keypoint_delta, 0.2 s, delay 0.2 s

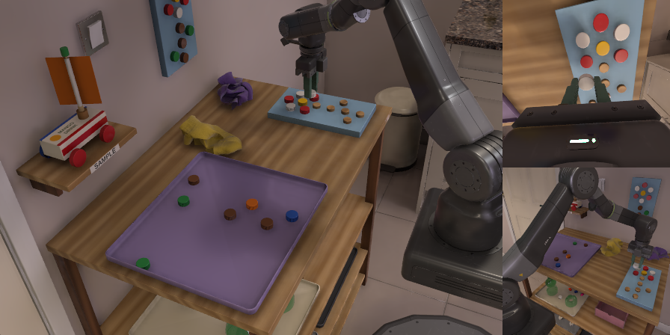R 134 807 1407, 0 100 -1, 52 1 85, 29. Base. Camera 1750, -3 61 79, 100 6 0

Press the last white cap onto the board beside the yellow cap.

R523529541516500525483500477 B500500500
